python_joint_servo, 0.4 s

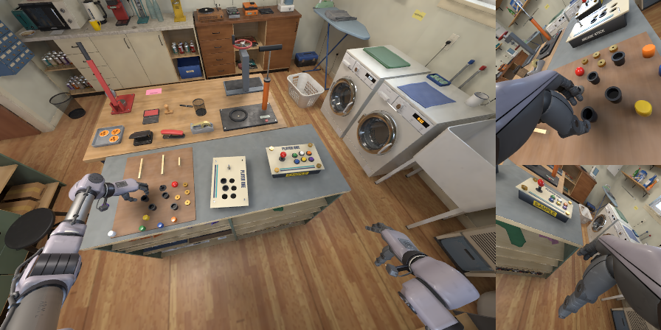R joints -30 65 126 28 -50 44, 398 -420 193, 0 0 -100, 100 0 0, 96, tips 15 -12 123, 26 105 124, 5 106 125, -16 106 122, -40 102 103. L joints 14 50 55 84 -66 -73, 434 609 70, 0 0 -100, -81 59 0, 41, tips 15 -19 124, 23 -75 125, 5 -75 125, -11 -40 66, -27 -38 59. Torso joints 775. Base. Head 11 57. Camera 228 14 855, 53 11 -84, 20 -98 0
right.servo_j([-0.517, 1.133, 2.207, 0.486, -0.879, 0.773])
right.gripper.move(0.096)
right.move_thumb(0.015, -0.012, 0.123)
right.move_index(0.026, 0.105, 0.124)
right.move_middle(0.005, 0.106, 0.125)
right.move_ring(-0.016, 0.106, 0.122)
right.move_little(-0.040, 0.102, 0.103)
left.servo_j([0.250, 0.866, 0.962, 1.464, -1.152, -1.266])
left.gripper.move(0.041)
left.move_thumb(0.015, -0.019, 0.124)
left.move_index(0.023, -0.075, 0.125)
left.move_middle(0.005, -0.075, 0.125)
left.move_ring(-0.011, -0.040, 0.066)
left.move_little(-0.027, -0.038, 0.059)
torso.move(0.775)
base.move(0.000, 0.000, 0.000)
head.move(0.200, 0.999)

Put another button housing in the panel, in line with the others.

right.servo_j([-0.518, 1.134, 2.207, 0.486, -0.878, 0.775])
left.servo_j([0.328, 0.810, 0.816, 1.425, -1.150, -1.368])
left.move_ring(-0.012, -0.041, 0.065)
head.move(0.197, 1.000)
